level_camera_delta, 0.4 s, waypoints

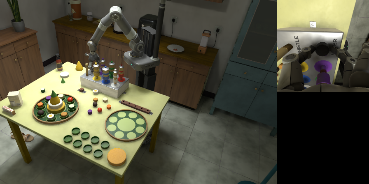R -370 1156 1888, 0 100 0, 46 0 89, 49, tips 0 -38 175, 30 122 160, 0 35 177, -30 121 161. Base. Camera 2133, 5 60 80, 100 -8 0

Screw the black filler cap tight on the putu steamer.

R500500500500399500498t500503501i500503498m500498501r500504497 B500500500
